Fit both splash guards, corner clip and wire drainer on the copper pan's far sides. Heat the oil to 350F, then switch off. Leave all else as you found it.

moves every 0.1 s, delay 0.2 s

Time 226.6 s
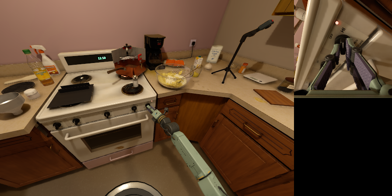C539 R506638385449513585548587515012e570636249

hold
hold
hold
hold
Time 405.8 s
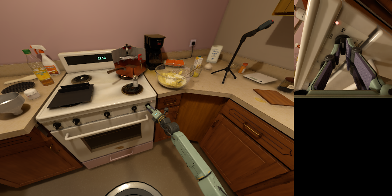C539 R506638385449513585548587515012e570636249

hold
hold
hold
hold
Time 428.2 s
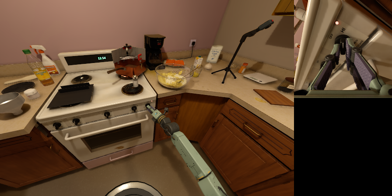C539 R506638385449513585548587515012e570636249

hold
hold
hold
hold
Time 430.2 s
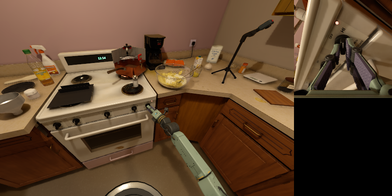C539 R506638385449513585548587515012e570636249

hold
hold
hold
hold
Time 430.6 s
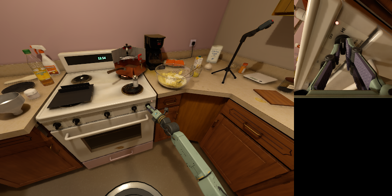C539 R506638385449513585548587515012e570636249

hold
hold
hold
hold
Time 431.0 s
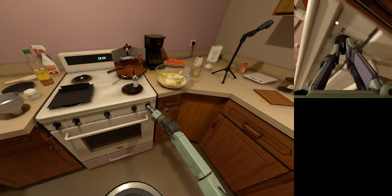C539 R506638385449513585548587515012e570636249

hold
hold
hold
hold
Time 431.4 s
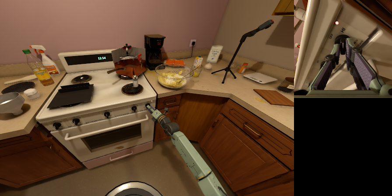C539 R506638385449513585548587515012e570636249

hold
hold
hold
hold
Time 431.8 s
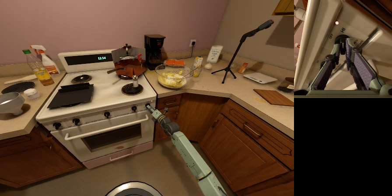C539 R506638385449513585548587515012e570636249

hold
hold
hold
hold
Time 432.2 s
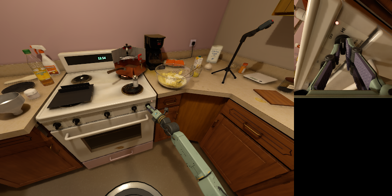C539 R506638385449513585548587515012e570636249

hold
hold
hold
hold
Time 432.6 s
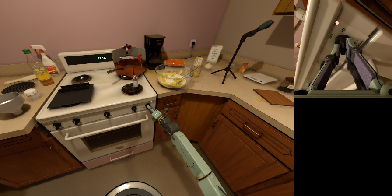C539 R506638385449513585548587515012e570636249

hold
hold
hold
hold
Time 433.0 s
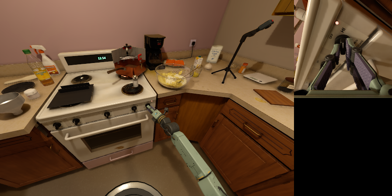C539 R506638385449513585548587515012e570636249

hold
hold
hold
hold
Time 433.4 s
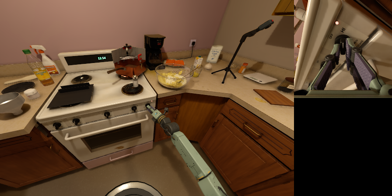C539 R506638385449513585548587515012e570636249

hold
hold
hold
hold
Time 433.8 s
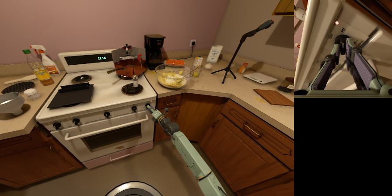C539 R506638385449513585548587515012e570636249

hold
hold
hold
hold
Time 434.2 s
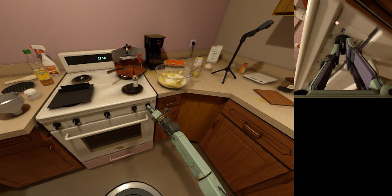C539 R506638385449513585548587515012e570636249

hold
hold
hold
hold
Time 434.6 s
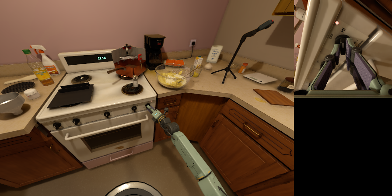C539 R506638385449513585548587515012e570636249

hold
hold
hold
hold
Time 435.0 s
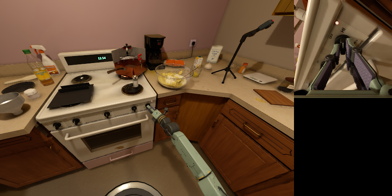C539 R506638385449513585548587515012e570636249

hold
hold
hold
hold
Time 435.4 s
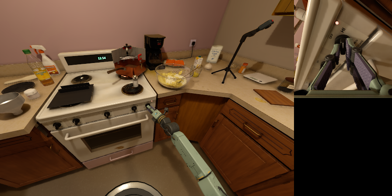C539 R506638385449513585548587515012e570636249

hold
hold
hold
hold
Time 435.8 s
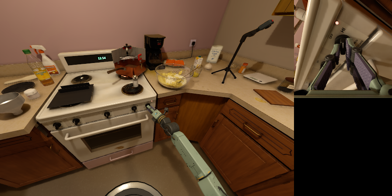C539 R506638385449513585548587515012e570636249

hold
hold
hold
hold
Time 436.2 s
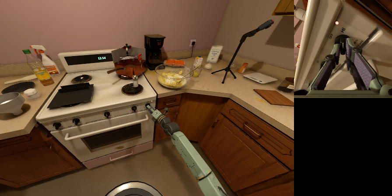C539 R506638385449513585548587515012e570636249

hold
hold
hold
hold
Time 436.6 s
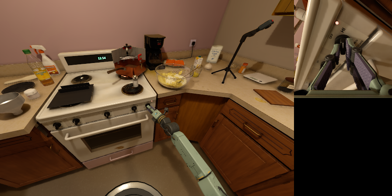C539 R506638385449513585548587515012e570636249

hold
hold
hold
hold
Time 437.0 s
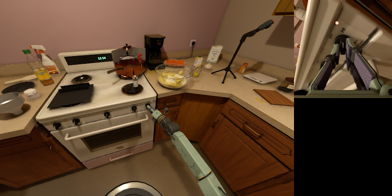C539 R506638385449513585548587515012e570636249

hold
hold
hold
R499501500501500495500
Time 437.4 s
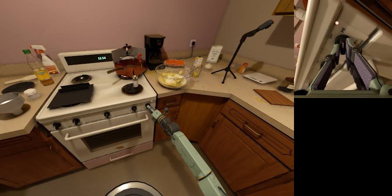C539 R506638385449513585548587515012e570636249

R499500500503500490500
R499500500504500486500
R499500500505500485500
R499500500505500484500
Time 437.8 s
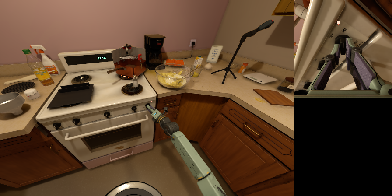C539 R506638385451515586555582517012e569637248

R499500500505500484500
R499500500505500483500
R499500500506499482500
R499500500506499483500e502498503
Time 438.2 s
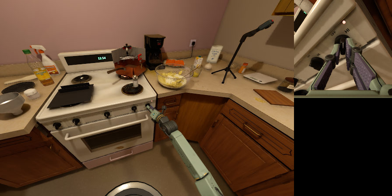C539 R506638385455520587572565522012e568639249

R499500500506499483500
R498500500506499482500
R498500500506499482500
R499501500505499483500e502496503
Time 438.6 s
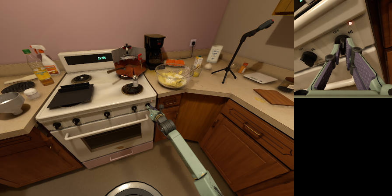C539 R505637385460523589586543527012e567640250

R499501500505499483500
R499501500505499484500
R499501500504499485500
R499501500504499486500
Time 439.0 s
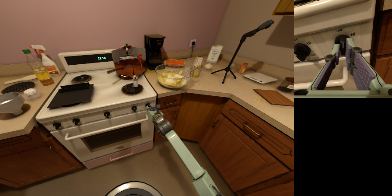C539 R505637385467525591594519529012e567640250

R499501500503499488500e495506502
R499501500502499493500
hold
hold
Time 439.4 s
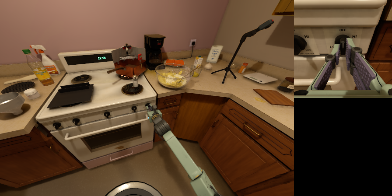C539 R505637385471526592595499530012e566642251

R499501500500500499524
hold
R499500501500499499500
hold
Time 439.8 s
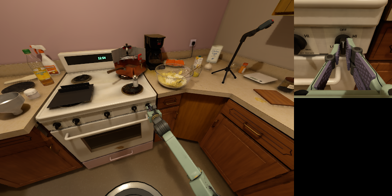C539 R505637384472526592595499530015e565643251

hold
hold
R501500498
R503498492499500500500
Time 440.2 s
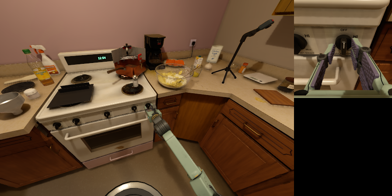C539 R505637385471526592595498531036e565642251

R506496484498500499500
R507494479493500498500
R507493478489500498500
R507492478486500497500e523464500
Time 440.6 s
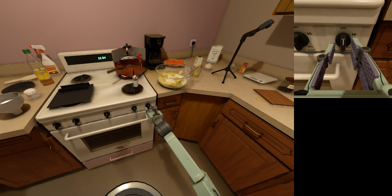C539 R506636380471528591595498530036e567641248

R507492478486500497500e522462501
R505493483489500497500e517470502
R503496488493500498500e511480501
R501498494496500499500
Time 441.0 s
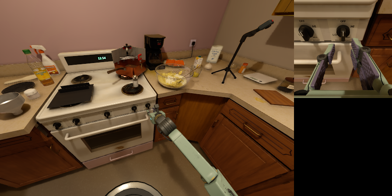C539 R509633371473546585595500530036e575628247

hold
hold
hold
hold
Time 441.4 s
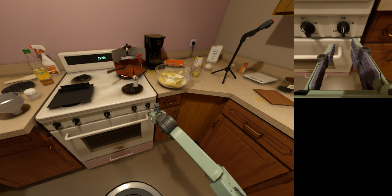C539 R510632369474550582595500530036e578622247

hold
R500500501
R501500501
hold
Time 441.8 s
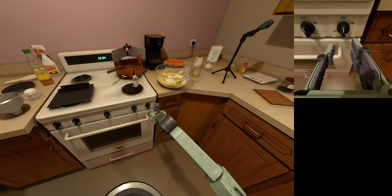C539 R510632369474550582595500530036e578622247

hold
hold
hold
hold
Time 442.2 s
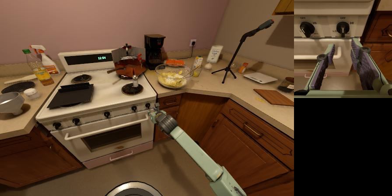C539 R510632369474550582595500530036e578622247

hold
hold
hold
hold
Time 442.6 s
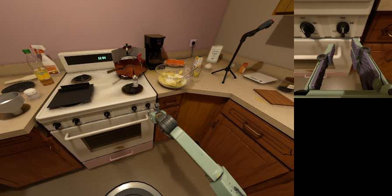C539 R510632369474550582595500530036e578622247

hold
hold
hold
hold
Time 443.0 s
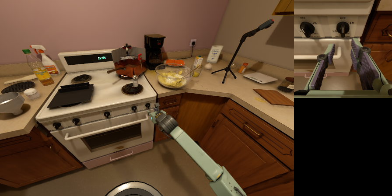C539 R510632369474550582595500530036e578622247

hold
hold
hold
hold
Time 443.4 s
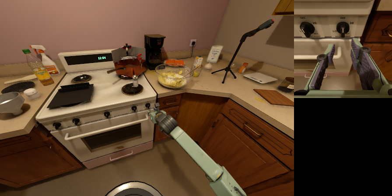C539 R510632369474550582595500530036e578622247

done
